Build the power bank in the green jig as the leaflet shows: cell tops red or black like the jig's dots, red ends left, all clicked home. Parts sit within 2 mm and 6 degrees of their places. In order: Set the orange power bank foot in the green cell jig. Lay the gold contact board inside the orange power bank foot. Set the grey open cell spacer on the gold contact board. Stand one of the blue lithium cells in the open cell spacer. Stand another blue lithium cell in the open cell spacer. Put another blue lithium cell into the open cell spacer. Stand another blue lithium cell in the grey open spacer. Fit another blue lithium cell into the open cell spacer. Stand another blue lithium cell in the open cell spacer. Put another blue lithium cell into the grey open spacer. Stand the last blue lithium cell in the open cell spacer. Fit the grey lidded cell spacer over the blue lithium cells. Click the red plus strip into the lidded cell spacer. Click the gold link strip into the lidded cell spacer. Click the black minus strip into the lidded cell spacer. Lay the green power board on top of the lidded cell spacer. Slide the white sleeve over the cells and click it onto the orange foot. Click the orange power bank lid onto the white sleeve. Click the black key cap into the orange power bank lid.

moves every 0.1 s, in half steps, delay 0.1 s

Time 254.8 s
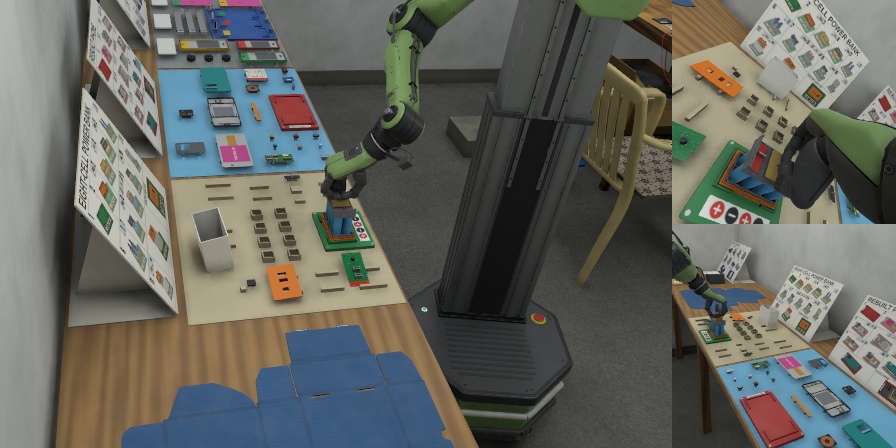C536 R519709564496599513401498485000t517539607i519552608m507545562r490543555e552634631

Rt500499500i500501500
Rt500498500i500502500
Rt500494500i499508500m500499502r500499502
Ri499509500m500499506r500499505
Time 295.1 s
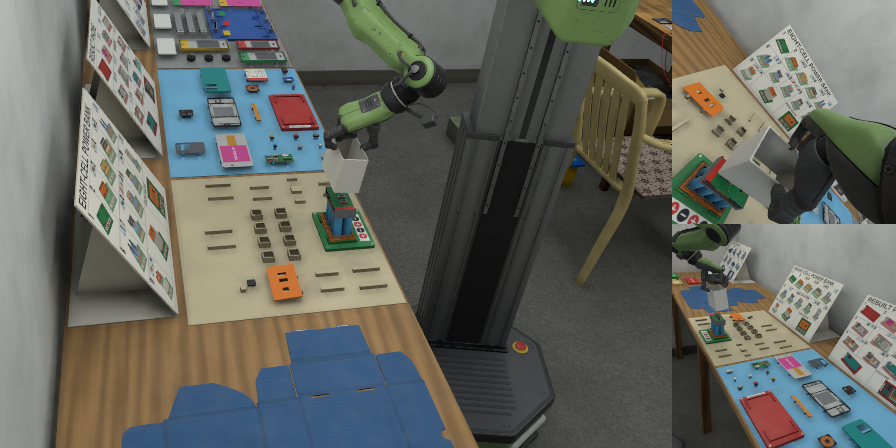C536 R520678563483594528405491472033t515514612i515578610m506544563r490543556e515612618

hold
hold
hold
R500500500
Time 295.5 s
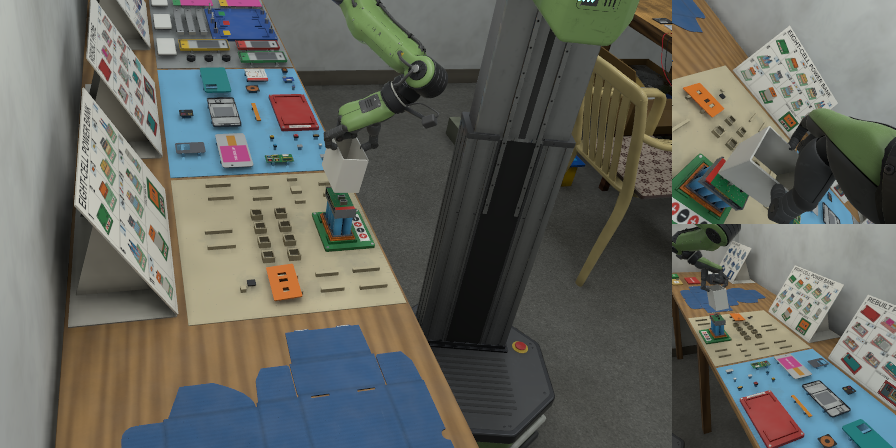C536 R520678563482594528405491471033t515514612i515578610m506544563r490543556e515612617

hold
hold
R500496500
R500486500e500486500
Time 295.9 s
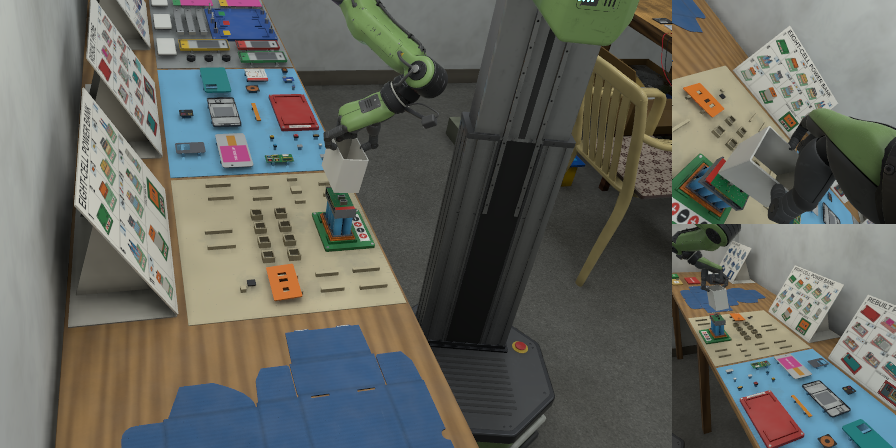C536 R520678563482594528405491471033t515514612i515578610m506544563r490543556e515612617

R500476500e501476502
R500478500e500478500
hold
hold
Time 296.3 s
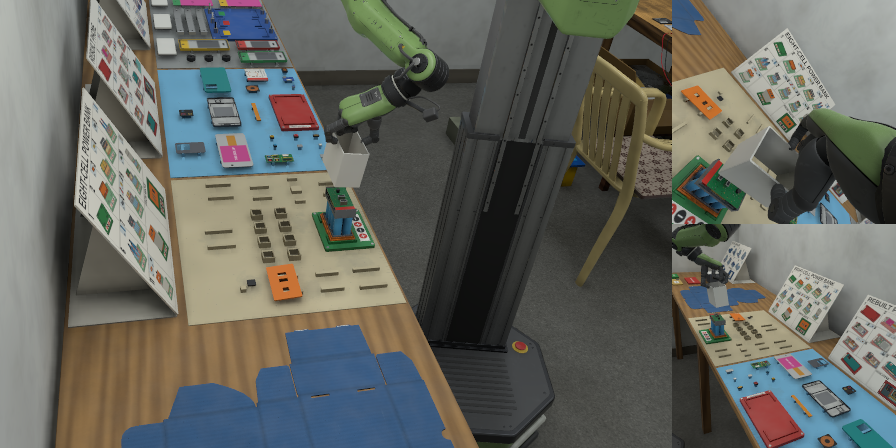C536 R520674563482594528405491471033t515514612i515578610m506544563r490543556e516608617

R500504500
R500520500498502497500
R500538503495502491500
R498544504494502489500
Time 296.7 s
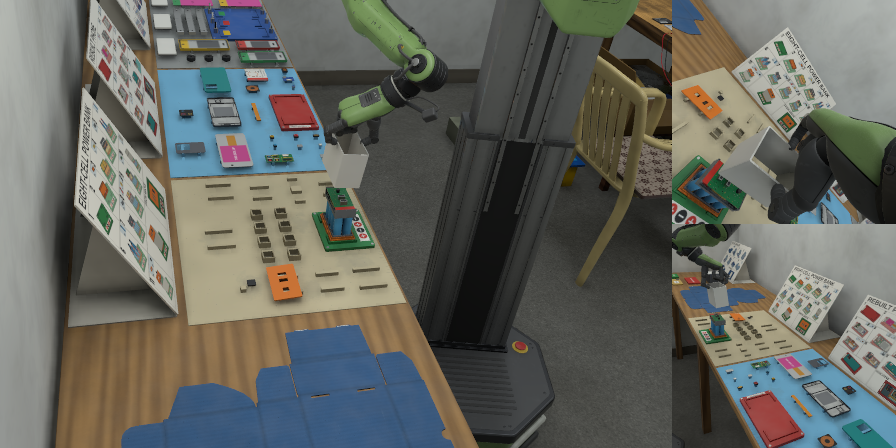C536 R520676563484595527404492472033t515514612i515578610m506544563r490543556e516609618

R498540504494504492500
R498524501
R500508500499500498500
R502500499
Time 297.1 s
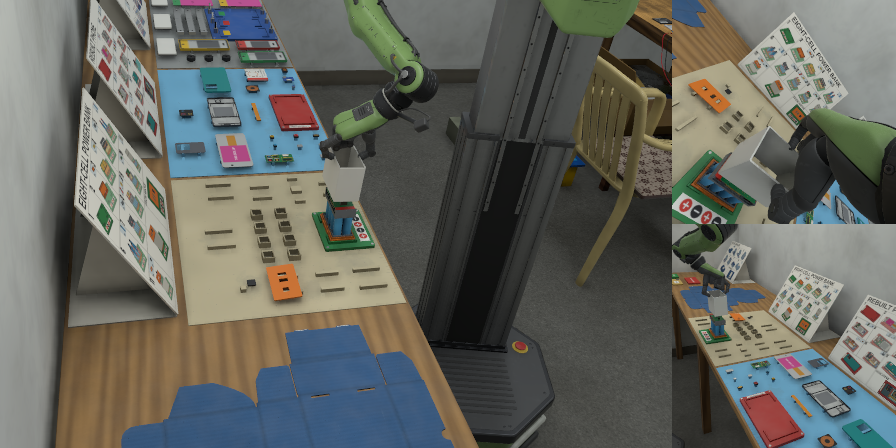C536 R519684564490596524403496474033t515514612i515578610m506544563r490543556e518610621

hold
hold
hold
R503510500500502497500
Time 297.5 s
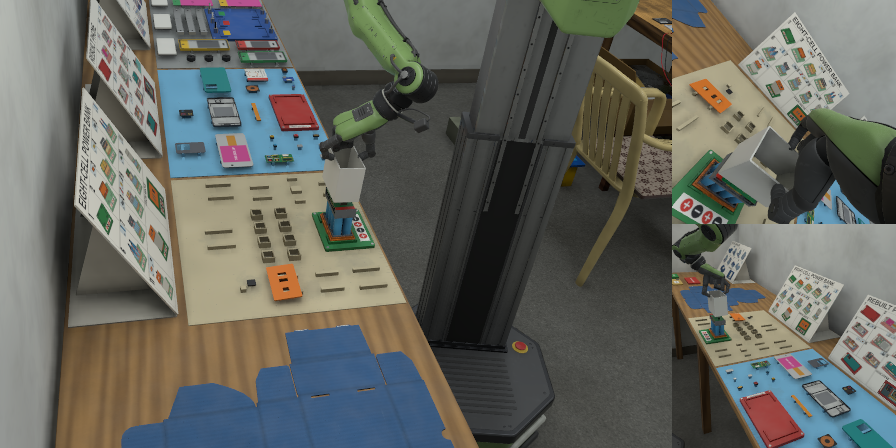C536 R519684563490597524404497474033t515514612i515578610m506544563r490543556e518610621

R504520499499502496500
R503522500499502496500
R500518500500502497500
R499516498500500497500
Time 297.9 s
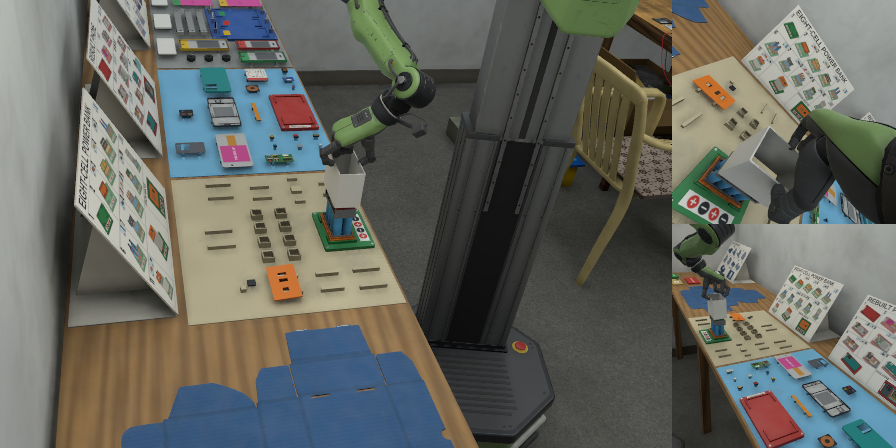C536 R520688563493597524403499475033t515514612i515578610m506544563r490543556e520613622

R499514498
hold
R500502500500500500500
hold
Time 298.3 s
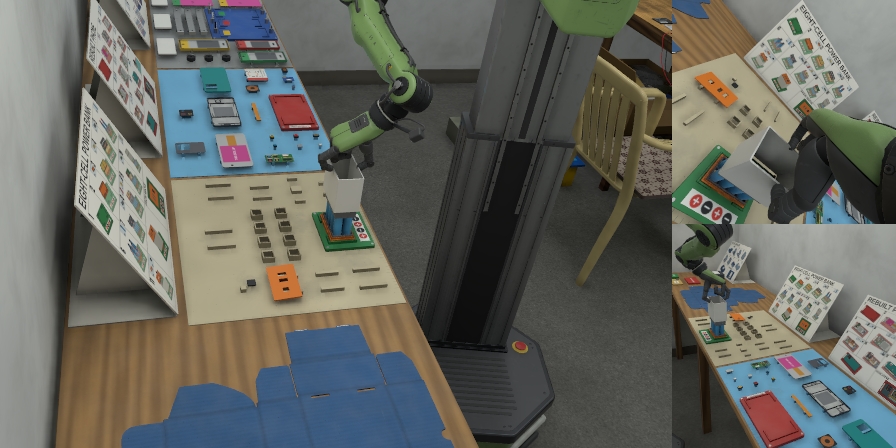C536 R520690563494597524403501475033t515514612i515578610m506544563r490543556e522614622

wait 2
R501508502e500510500
R501526502e500528500
R502542499e503542500
R502550499e506550501
